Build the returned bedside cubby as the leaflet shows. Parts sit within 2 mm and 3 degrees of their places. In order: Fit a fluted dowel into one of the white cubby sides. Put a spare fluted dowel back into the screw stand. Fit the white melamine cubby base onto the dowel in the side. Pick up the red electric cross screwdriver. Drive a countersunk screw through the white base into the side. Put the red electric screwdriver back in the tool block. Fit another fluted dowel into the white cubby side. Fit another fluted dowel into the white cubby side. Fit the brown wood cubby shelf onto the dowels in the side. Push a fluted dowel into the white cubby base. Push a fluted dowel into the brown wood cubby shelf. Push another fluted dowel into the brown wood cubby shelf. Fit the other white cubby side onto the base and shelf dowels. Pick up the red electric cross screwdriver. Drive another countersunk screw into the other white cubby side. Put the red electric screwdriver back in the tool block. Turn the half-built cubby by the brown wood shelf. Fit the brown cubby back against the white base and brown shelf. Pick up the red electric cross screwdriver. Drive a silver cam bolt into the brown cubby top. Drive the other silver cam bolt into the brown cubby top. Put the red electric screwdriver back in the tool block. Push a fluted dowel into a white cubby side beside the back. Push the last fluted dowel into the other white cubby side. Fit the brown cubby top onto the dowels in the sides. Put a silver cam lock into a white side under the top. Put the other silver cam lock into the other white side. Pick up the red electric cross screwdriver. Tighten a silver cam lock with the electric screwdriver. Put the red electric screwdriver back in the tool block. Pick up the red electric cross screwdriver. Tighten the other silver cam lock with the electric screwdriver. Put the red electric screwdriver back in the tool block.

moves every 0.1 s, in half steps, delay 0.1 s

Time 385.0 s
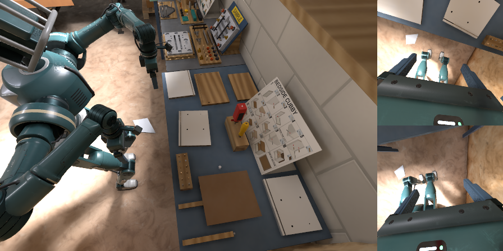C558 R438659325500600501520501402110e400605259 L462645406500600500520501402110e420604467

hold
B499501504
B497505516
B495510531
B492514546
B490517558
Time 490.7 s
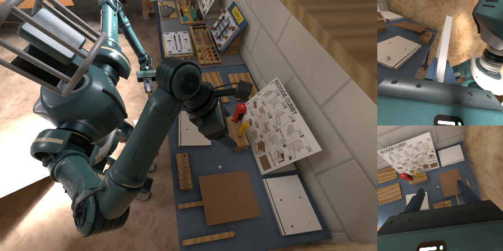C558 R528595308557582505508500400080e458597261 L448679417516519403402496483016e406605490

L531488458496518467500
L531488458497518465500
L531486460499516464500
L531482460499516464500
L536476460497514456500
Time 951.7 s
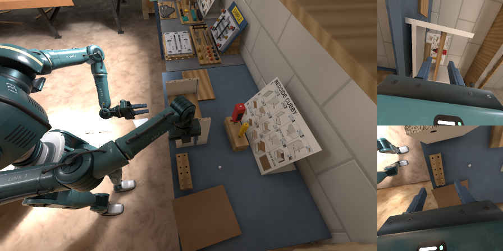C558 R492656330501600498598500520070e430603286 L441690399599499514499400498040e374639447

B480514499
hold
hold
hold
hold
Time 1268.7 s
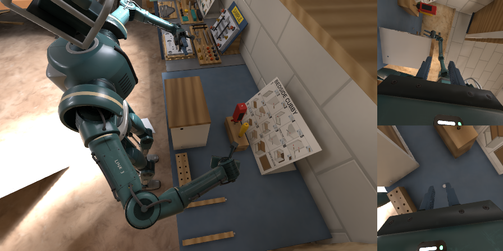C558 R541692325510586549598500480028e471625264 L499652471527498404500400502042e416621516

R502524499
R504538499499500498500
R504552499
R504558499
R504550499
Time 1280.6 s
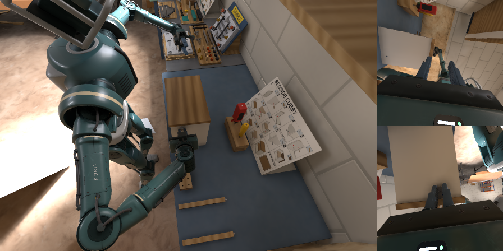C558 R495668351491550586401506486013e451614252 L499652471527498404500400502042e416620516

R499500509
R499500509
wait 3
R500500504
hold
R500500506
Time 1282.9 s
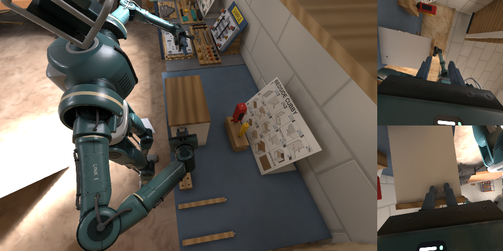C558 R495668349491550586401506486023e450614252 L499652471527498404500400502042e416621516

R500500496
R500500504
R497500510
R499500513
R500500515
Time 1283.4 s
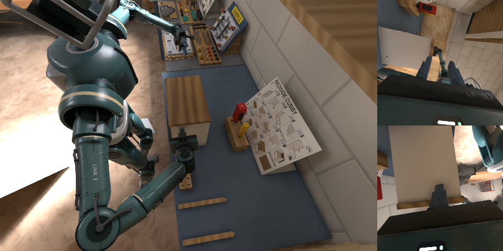C558 R495668351491550586401506486000e451614252 L499652471527498404500400502042e416621516

R499500509
R500500500
R502500482
R505500457
R506500446
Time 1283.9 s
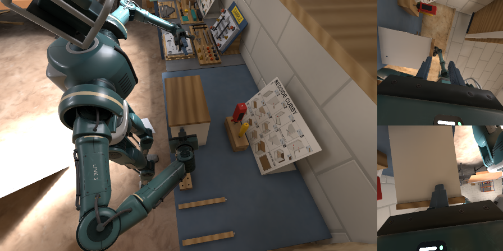C558 R495668347491550586401506486000e449613252 L499652471527498404500400502042e416621516

R505500453
R503500471
hold
R501502497
hold
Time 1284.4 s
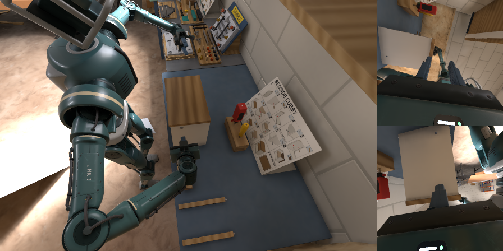C558 R496668341491550586401506486000e446612251 L499652471527498404500400502042e416621516

hold
hold
B500500497
B502500487
B504501472
B505501458
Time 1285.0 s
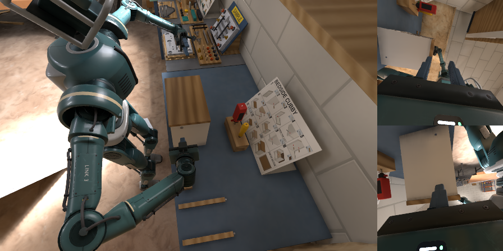C558 R495668336496550586401506492000e441612250 L505652466522498402500400502042e423620516

B507501447
B508501438
B509501431
B509501428
B510501426
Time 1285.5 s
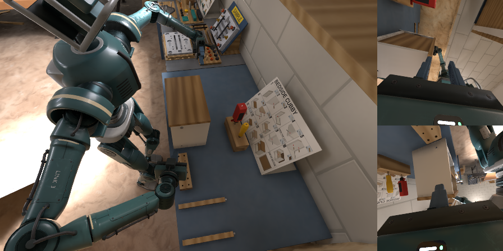C558 R487668319515550585401506514000e414612247 L525652443500498400500400502042e458621510

B509501429
B508501436
B507501444
B506501455
B504501468
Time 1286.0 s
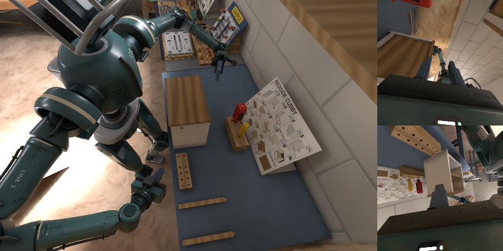C558 R475668303534550580407506536000e387612250 L541652415477498403501400502042e490621496

B502501482
hold
hold
hold
R500500500
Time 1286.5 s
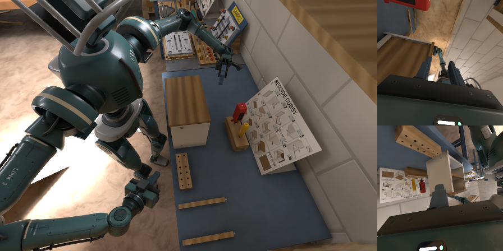C558 R473668302536550579408506539000e384612251 L542652412474498403501400502042e494621494

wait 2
L503504501501500497486
L508508503506502493500
L519518505513504484500
L531530507520504475500
L543542511527506466500
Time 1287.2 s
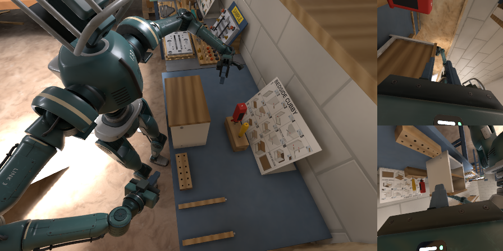C558 R473668302536550579408506539000e384612251 L546656413473510404489401493028e497621492

L551548514533508459500
L554552517534508456500
L557554518535508454500
L559554519535508454500
L559552519537508453500
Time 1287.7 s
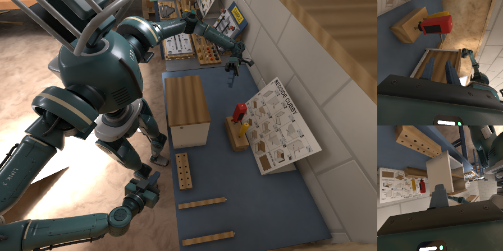C558 R473668302536550578408506539000e384612251 L561670418478549416450420467028e504622485

L559552519538508455500
L560550521536508455500
L562550521536508455500
L562548521535508454500
L562546521535508454500
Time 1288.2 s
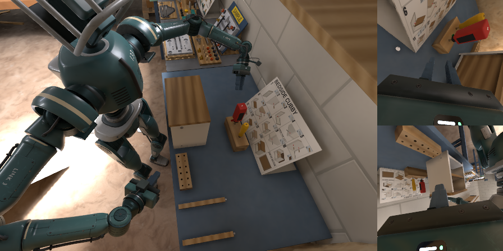C558 R473668302536550578408506539000e384612251 L576683423497577437423458453028e509622480

L558542520533508459500
L550534517527506466500
L537528513521504472500
L523516508512502482500
L510508504507500491500
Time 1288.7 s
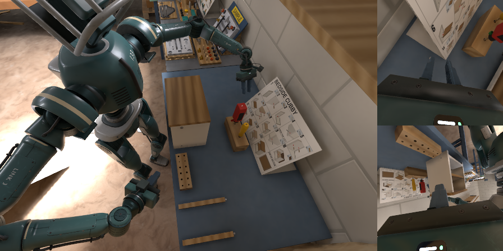C558 R473668302536550579408506539000e384612251 L589692427521588457412497452028e511622478

hold
hold
hold
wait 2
L499500503
hold
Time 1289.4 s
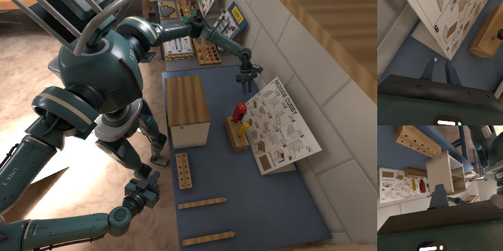C558 R473668302536550579408506539000e384612251 L590693428523588459412500452028e510622478

hold
hold
L500504500
L503510501
L504524500
L505538502
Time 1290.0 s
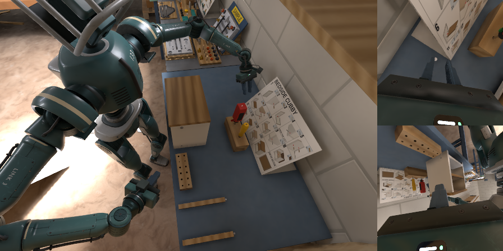C558 R473668302536550579408506539000e384612251 L590695428523588459412500452028e511623477

L507552501
L508558503
L507554501
L505544502
L504528500500500500500
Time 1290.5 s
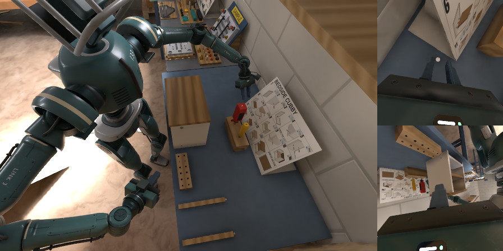C558 R473668302536550578408506539000e384612251 L592708428522588459412500452028e513630471

L503514501
hold
hold
hold
L502504499
L503510497
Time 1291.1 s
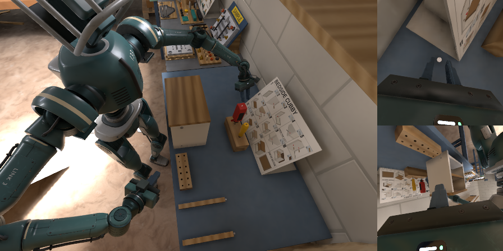C558 R473668302536550579408506539000e384612251 L592711429523588459412500452028e513632470

L504518494
L505524491
L505532491
L505534491
L505528491
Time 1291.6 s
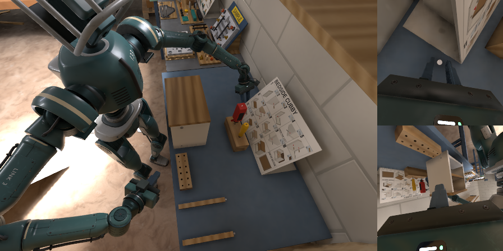C558 R473668302536550578408506539000e384612251 L593717427522588458412500452028e515636464

L503522492
L503514497
L502506499
hold
hold
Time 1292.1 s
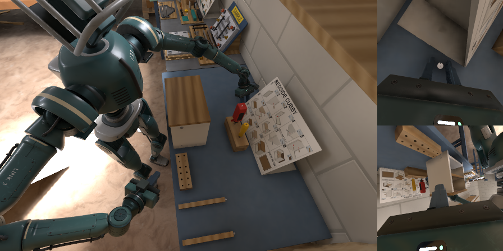C558 R473668302536550579408506539000e384612251 L594721425522588458412500452028e516639461

L500500500500500500472
hold
hold
hold
hold
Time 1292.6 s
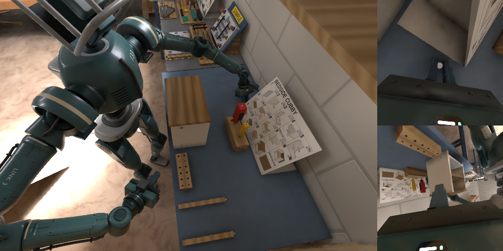C558 R473668302536550579408506539000e384612251 L594721425522588458412500452013e516639461

hold
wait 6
L500496500
L499490503
L496474506
L492458507
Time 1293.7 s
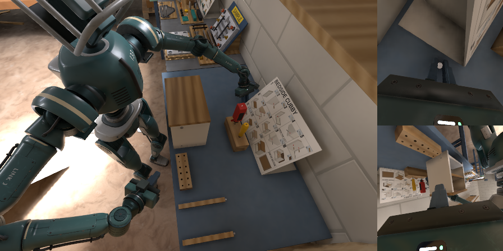C558 R473668302536550579408506539000e384612251 L594719426523588459412500452013e515637463

L484444513495502498500
L471434520488502496500
L456428530480504493500
L444428537475508491500
L435430541470508490500
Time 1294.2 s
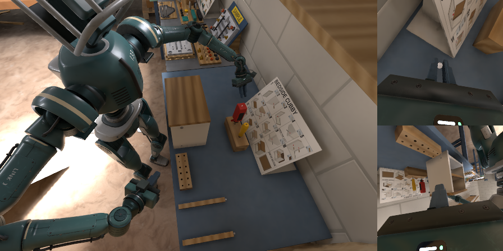C558 R473668302536550579408506539000e384612251 L583699434526579445410499456013e504627484

L431434538468508489500
L428442531467510487500
L428450520466510485500
L427460512464510486500
L425468511464510486500
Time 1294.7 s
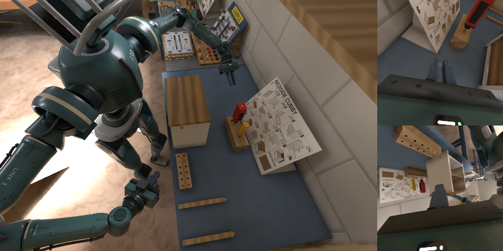C558 R473668302536550579408506539000e384612251 L563685440529555422407497464013e486616499

L424470509464510486500
L425470506464510486500
L425470506464510486500
L426468508466510485500
L425468511466510485500
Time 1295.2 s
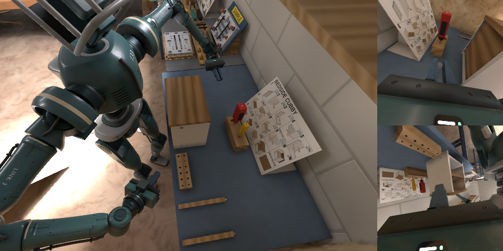C558 R473668302536550579408506539000e384612251 L542677442527523406404499473013e479608503

L421470508464510486500
L418472505464508486500
L413476502467510487500
L404482497467510487500
L397488489467510487500
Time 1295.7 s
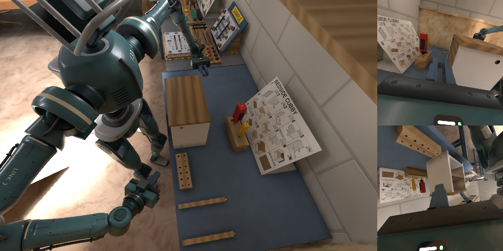C558 R473668302536550579408506539000e384612251 L518670442520490403402503479013e478606503

L393494485469510487500
L389496482469510487500
L389496482470510488500
L394496482472510490500
L409496478475508491500
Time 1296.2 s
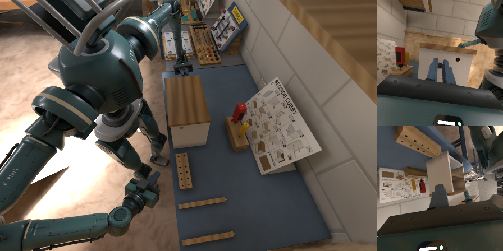C558 R473668302536550579408506539000e384612251 L492669438511464408402509484013e480614502

L431498474479506491500
L460498471489504494500
L483500472495502498500
L494500481
L500502489500502500500
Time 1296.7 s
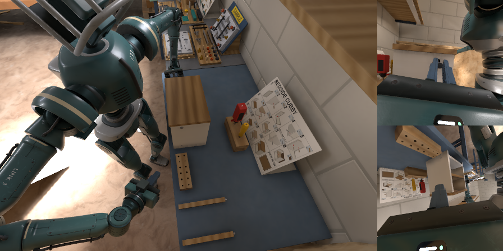C558 R473668302536550579408506539000e384612251 L482668432507453412402511486013e480621501

hold
hold
hold
L501498497501500502500
L502494495500500504500
L504490490497502508500
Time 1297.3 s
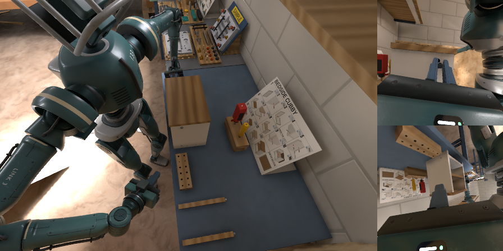C558 R473668302536550579408506539000e384612251 L482668431507454412401510487013e480621501

L507490484498502512500
L507492480499502509500
L506496478500502504500
L503498481
L502500488
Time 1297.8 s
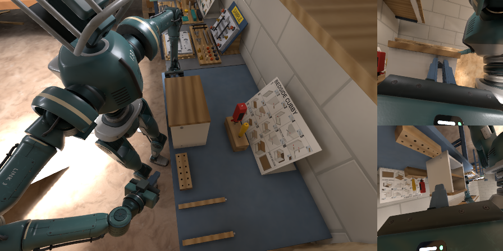C558 R473668302536550579408506539000e384612251 L484666426509453412401504488013e481621501

L500500496
hold
hold
L499500498
L500500496
L501500491
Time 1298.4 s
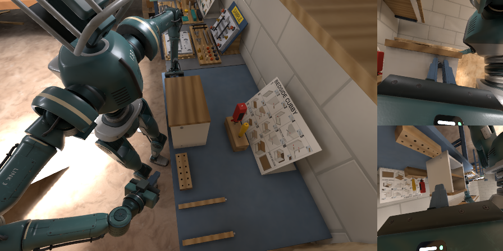C558 R473668302536550579408506539000e384612251 L484666424509453412401504488013e481622501

L502500488
L501500491
L501500493
hold
hold
hold
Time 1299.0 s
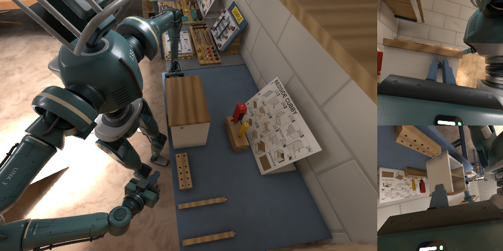C558 R473668302536550578408506539000e384612251 L484666423508453412401504488013e481622501

L501500497
L500500504
L498500518
L496500534
L495502547503500501500
L495506553505500502500
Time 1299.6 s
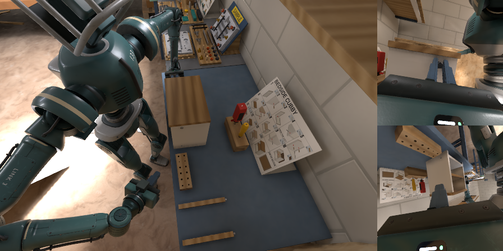C558 R473668302536550579408506539000e384612251 L483666431509454411401503488013e480620502

L501514547513500501500
L507522538522500502500
L512530530529498503500
L513534523534498504500
L514538520536500505500
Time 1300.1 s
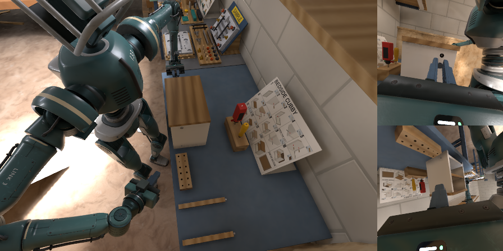C558 R473668302536550579408506539000e384612251 L485673440510474404401504488013e479612503

L515538522538500504500
L515538522538500504500
L515538522538500504500
L515538522538500504500
L514538525538500504500
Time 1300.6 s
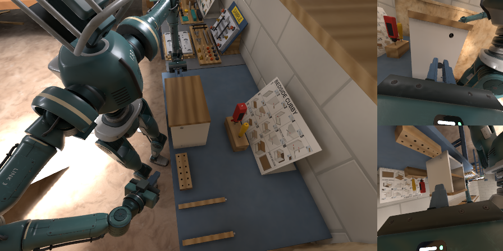C558 R473668302536550579408506539000e384612251 L489683446510510401401503490013e477603503

L514538525538498504500
L514538525538498504500
L515538526538500504500
L516536528539500506500
L515536526537500507500
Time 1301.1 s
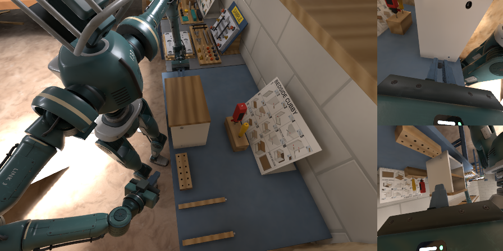C558 R473668302536550579408506539000e384612251 L493694453509548413400502491013e476595503

L513536527538500504500
L514536529538500504500
L514536529538500504500
L514536529538500504500
L514534529536500505500
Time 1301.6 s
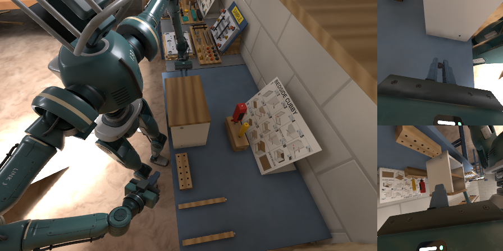C558 R473668302536550579408506539000e384612251 L497705461506575435400501492013e477590501

L513536527534500504500
L512536525531500503500
L509536518524498501500
L504534511516498502500
L502528506
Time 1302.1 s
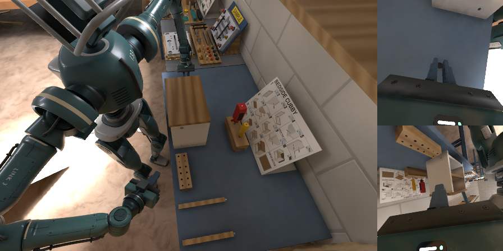C558 R473668302536550579408506539000e384612251 L499714466504588453400500491013e481592500

L501518502
L500508500
hold
hold
L500506500
L500514500
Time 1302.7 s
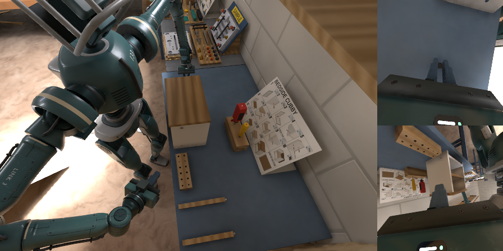C558 R473668302536550579408506539000e384612251 L499716466504588453400500491013e481594500

L500520500
L500522500
L500518500
L500514500
hold
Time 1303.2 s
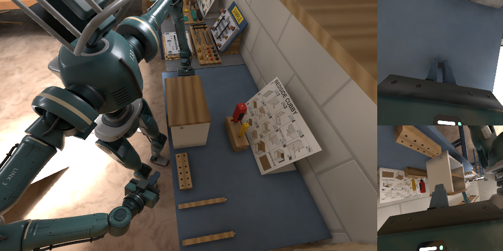C558 R473668302536550579408506539000e384612251 L499721466504588453400500491013e481599501

hold
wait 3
L500504500
L500504500502502499513
hold
L500502500500500500500
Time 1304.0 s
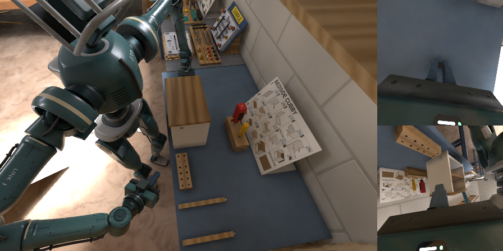C558 R473668302536550579408506539000e384612251 L500721466504588453400500492024e481599501

hold
hold
L498502501504500500500
L498502501512500502500
L499502503520500503500
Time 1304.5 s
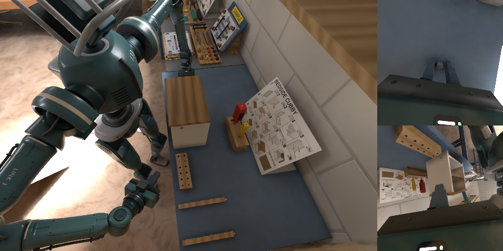C558 R473668302536550579408506539000e384612251 L499721466504589455400500492025e482598501

L498500505527500502500
L500498504529500502500
L503498501527500502500
L503500501527500502500
L501500502529500502500e581486429
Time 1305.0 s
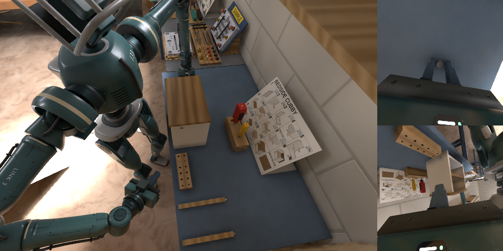C558 R473668302536550578408506539000e384612251 L499721467502598478400500491026e497593491

L499498503531500503500
L498498501525502503500
L498498501516502502500
L498500501509500501500
hold
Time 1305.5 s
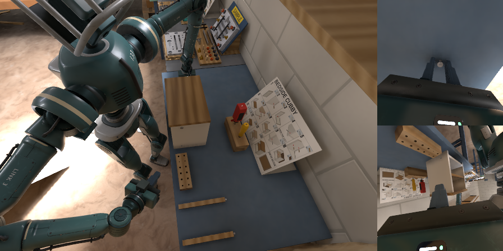C558 R473668302536550578408506539000e384612251 L499721468500600500400500492026e512592474

hold
hold
hold
L499500503
L500498504
hold
